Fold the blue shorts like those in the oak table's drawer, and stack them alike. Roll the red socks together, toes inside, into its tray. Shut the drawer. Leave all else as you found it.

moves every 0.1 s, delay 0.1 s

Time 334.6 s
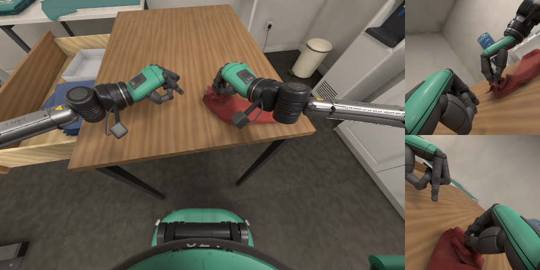C560 R510577337464579550454439564000t515541625i522554627m503549626r487547622l473549609e617538265 L481575332557571542443571458000t521456581i517452625m506456574r490460566l478461560e377545249 E500546

R504508495504500503500
R502509496
R501508498501500501500
R500506499
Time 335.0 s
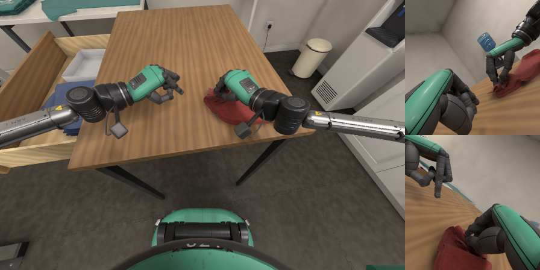C560 R511580335462576552455435562000t516541625i522554627m503549626r487547622l473549609e618541262 L481575332557571542443571458000t521456581i517452625m506456574r490460566l478461560e377545249 E500546

R501503500
hold
hold
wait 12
R499502502
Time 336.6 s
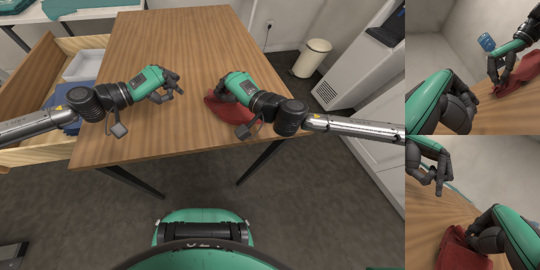C560 R511580335462576552455435562000t516541625i522554627m503549626r487547622l473549609e618542262 L481575332557571542443571458000t521456581i517452625m506456574r490460566l478461560e377545249 E500546

R498501504
R497501506
R497501507e496497508
R496501507
